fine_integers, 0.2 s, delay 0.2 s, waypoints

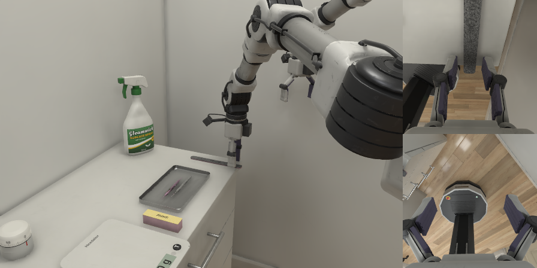R 661 -98 199, 0 0 -100, 0 -100 0, 96. L 653 130 24, 0 0 -100, 71 -71 0, 37. Camera -212 604 511, 85 -36 -38, -38 -93 1
66050,-9757,19878,31405,-3,-34,9600,65267,12968,2444,-29013,-12025,79,3700

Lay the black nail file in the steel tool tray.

66033,-9799,19875,31406,-1,-16,9600,65253,13070,1386,-29022,-12010,-76,3700
